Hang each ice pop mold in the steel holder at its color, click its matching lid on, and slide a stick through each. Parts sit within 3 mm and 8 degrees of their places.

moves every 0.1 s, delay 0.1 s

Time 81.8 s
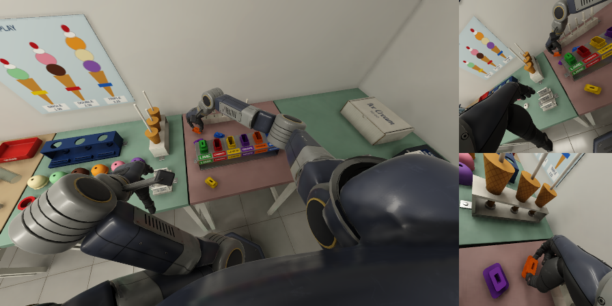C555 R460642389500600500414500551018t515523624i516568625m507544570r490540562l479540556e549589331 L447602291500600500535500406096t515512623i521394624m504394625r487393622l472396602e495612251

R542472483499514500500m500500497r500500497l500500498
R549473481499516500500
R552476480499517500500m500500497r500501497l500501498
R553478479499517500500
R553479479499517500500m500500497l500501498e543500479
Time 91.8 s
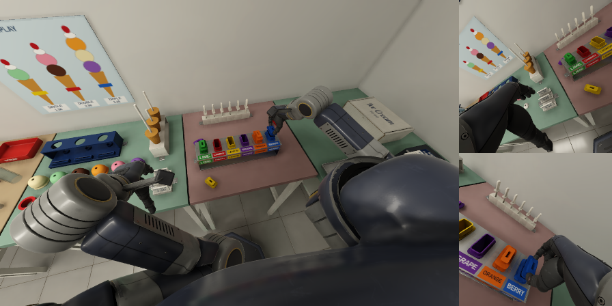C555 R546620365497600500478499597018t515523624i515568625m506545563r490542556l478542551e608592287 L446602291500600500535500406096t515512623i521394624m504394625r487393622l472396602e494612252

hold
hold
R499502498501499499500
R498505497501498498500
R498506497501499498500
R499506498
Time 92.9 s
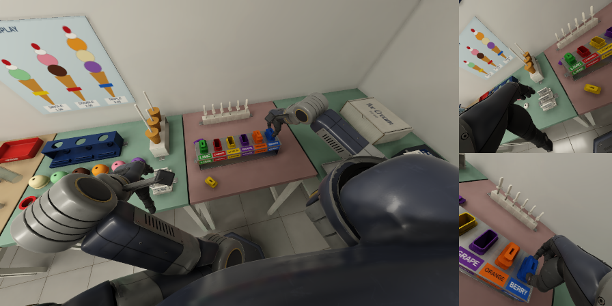C555 R546624366499600502476498597018t515524624i514568625m506545563r490542556l478542551e608595287 L446602292500600500535500406096t515512623i521394624m504394625r487393622l472396602e495612253

R500516499
hold
R500514499
R500507499
R500501499
R500499499
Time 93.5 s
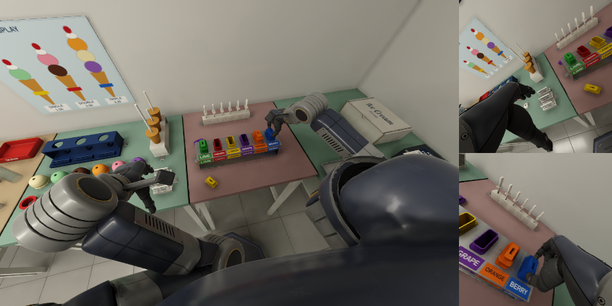C555 R546623365499600501476499597018t515524624i514568625m506545563r490542556l478542551e607595287 L446602291500600500535500406096t515512623i521394624m504394625r487393622l472396602e495612252

hold
hold
hold
hold
Rt501514497i502486497
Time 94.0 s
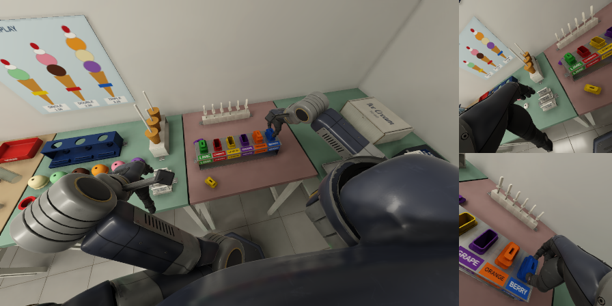C555 R546623365499600501476498597019t515523624i514569626m506545563r490542556l478542551e607595286 L446602291500600500535500406096t515512623i521394624m504394625r487393622l472396602e494612252

R499499499t500502500i500498500
R499498499t500499500i500501500
Rt500498500i500502500
R500497499t500497500i500503500
R500495499t500494500i500507500m500499502r500499501l500499501e503494502
R500490499t500489500i500513500m500499506r500497503l500500503
R500486501t500492500i501510500m500498507r500499506l500499504
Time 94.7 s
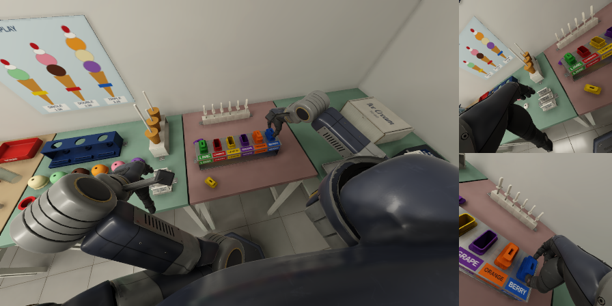C555 R546621365499600501476498597031t515515624i514578626m506544565r490541557l478541552e608592287 L446602291500600500535500406096t515512623i521394624m504394625r487393622l472396602e494612252

R503487509500499500500t500495500m500499507r500499505l501498506
R509493520m500500505
R515504533500498500500m500501504r500500502l500500502
R519515543500496500500r500500502l500500502
R522522548500496499500r500500502e491498519
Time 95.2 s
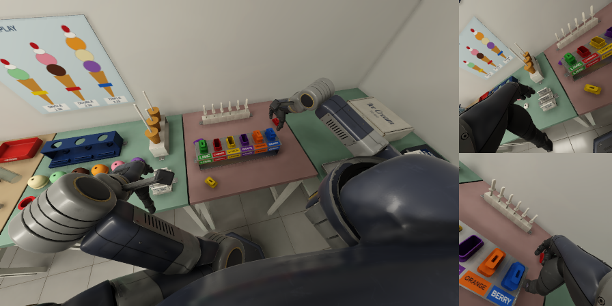C555 R553620379499600501472499596038t515510624i515583626m506544574r490540563l478540558e606590294 L446602291500600500535500406096t515512623i521394624m504394625r487393622l472396602e495612252

R522526549500496499500r500500502
R522528547500497499500r500500502
R520529544501497500500
R515526534501497500500
R510522522
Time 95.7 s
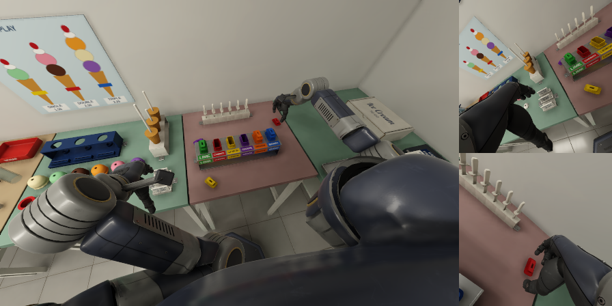C555 R563634402499600499467500594039t515510624i515583626m506544574r490540566l478540559e598590306 L446602291500600500535500406096t515512623i521394624m504394625r487393622l472396602e494612252

R505515510
R502509502501500499500
hold
R499501499
hold
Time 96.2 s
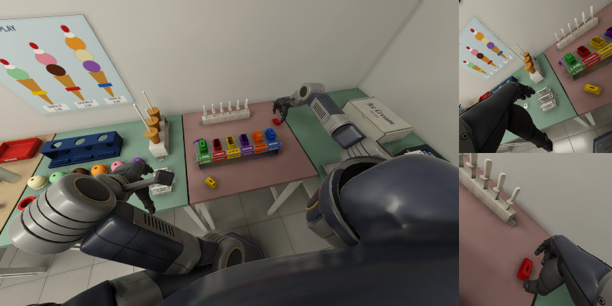C555 R566641407500600500466500594039t515510624i515583626m506544574r490540566l478540559e595592308 L446602291500600500535500406096t515512623i521394624m504394625r487393622l472396602e494612252

R499499499
hold
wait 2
R500504499t500504500i500498500
R500509499i500497500e499501500
R500511499t500504500
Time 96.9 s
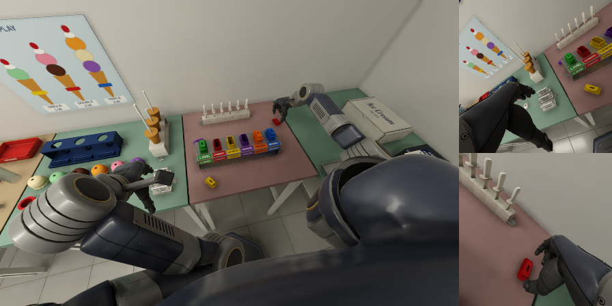C555 R566642407500600500466500594036t515512625i515582626m506544574r490540566l478540559e595592308 L446602291500600500535500406096t515512623i521394624m504394625r487393622l472396602e494612252

R500510499t500504500i500496500
R499508498t500504500i500495500
R500504498i500495500
Rt500504500i500494500
Rt500504500i500493500
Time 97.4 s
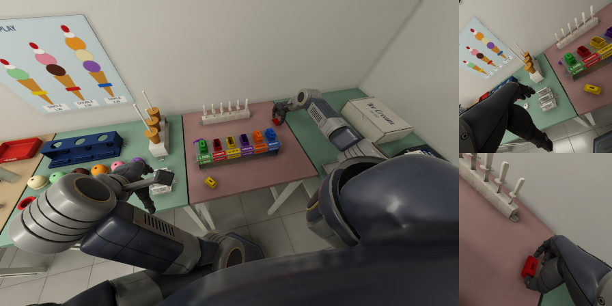C555 R566647407500600500466500594026t515518625i515575626m506544574r490540566l478540559e594594308 L446602291500600500535500406096t515512623i521394624m504394625r487393622l472396602e494612252

Rt500504500i500493500
R499499499t500504500i500493500
Rt500505500
R499498499t500508498i501490497m500500499r500500499l501500499
R499492498t501516496i502482494m500500497r500500497l501500498
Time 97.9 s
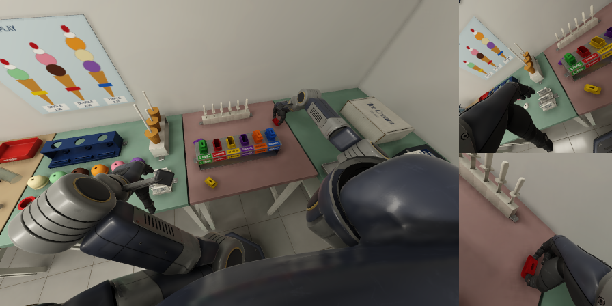C555 R566647407500600500466500594020t515521625i515569626m506544574r490540566l478540559e594594308 L446602291500600500535500406096t515512623i521394624m504394625r487393622l472396602e494612252

R497484496t502523493i503476491l501500497
R486476488500501500500i503478493m500500497r500500497
R472471479t502524494i504478493m500500497r500500497l501500498
R461471471500502500500m500500497r500500497l500500498e509494493
R454474466500503501500m500500497r500500497l500500498e507494496
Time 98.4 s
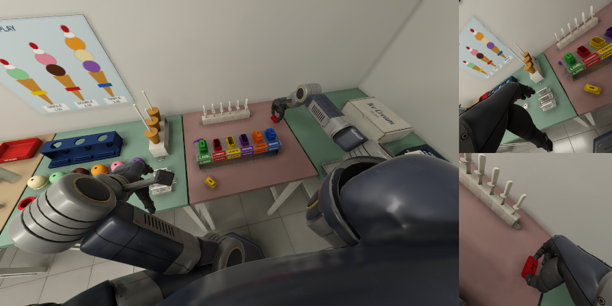C555 R557636401500600500467500594018t515522624i515567625m506544569r490540562l479540556e598591305 L446602291500600500535500406096t515512623i521394624m504394625r487393622l472396602e494612252

R451477464e502497500
R450478464499502501500i503477492m500500497r500501497l500501498e497498505
R450478464499503501500e493497510
R450479464500503501500m500500497l500501498e490497514
R450481463500502501500e486496518
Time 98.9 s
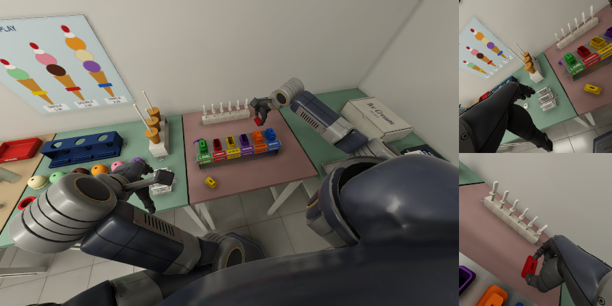C555 R530624382499600500472499596018t515522624i516567625m507544565r490541558l478541553e597590308 L446602291500600500535500406096t515512623i521394624m504394625r487393622l472396602e494612252

R450482463499502501500m500501498r500501499l500501498e481495522
R449484463499502501500e474494526
R449485463500503501500e467493529
R450489463r499501499e462493529
R453494465500502500500
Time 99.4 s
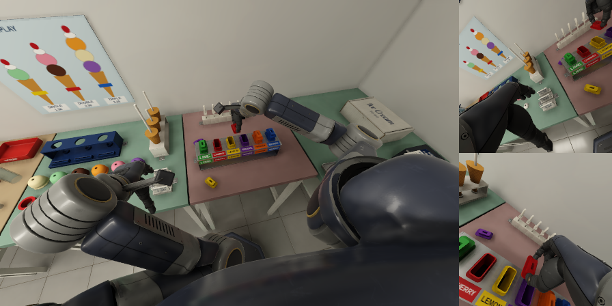C555 R502615362497600501476499597019t515522624i516567625m507545563r490541557l478542551e582586322 L446602291500600500535500406096t515512623i521394624m504394625r487393622l472396602e495612252

R465503473500502500500
R477510483
R489512491499500501500
R497510496
hold
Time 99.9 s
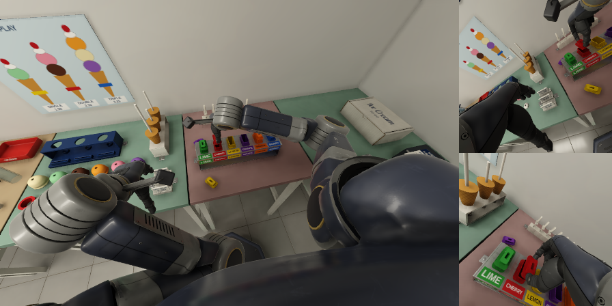C555 R488619351496600500478499598019t515522624i516567625m507545563r490542556l478542551e572589326 L447602291500600500535500406096t515512623i521394624m504394625r487393622l472396602e495612252

hold
hold
hold
hold
R499503499501501499500
R499506499501502499500
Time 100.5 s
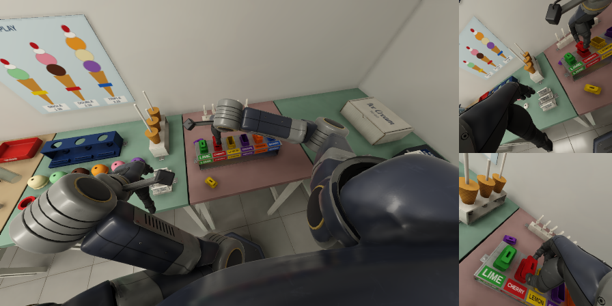C555 R488620352497600501479499598019t515522624i516567625m507545563r490542556l478542551e571589326 L447602291500600500535500406096t515512623i521394624m504394625r487393622l472396602e495612252

R499507499
R499506499e501499500
R500507499
R500508499
R500509499
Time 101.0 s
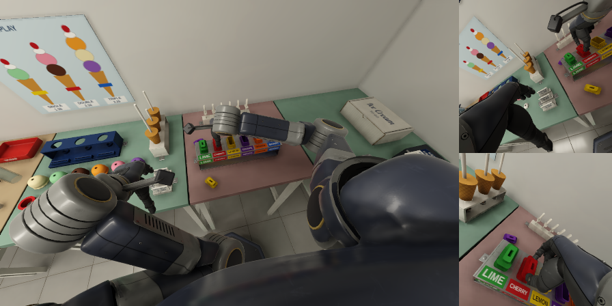C555 R488623352497600501480498598019t515522624i516567625m507545563r490542556l478542551e572590326 L446602291500600500535500406096t515512623i521394624m504394625r487393622l472396602e495612252

R500513499t503523494r500501500
R500515499
R500516499
hold
R500514499
R500507499
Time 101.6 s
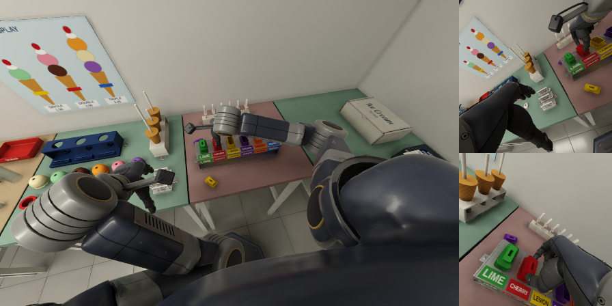C555 R488623353496600501480498598019t516522624i516567625m507545563r490543556l478542551e572591326 L446602292500600500535500406096t515512623i521394624m504394625r487393622l472396602e494612253

R500501499
R500499499
hold
hold
hold
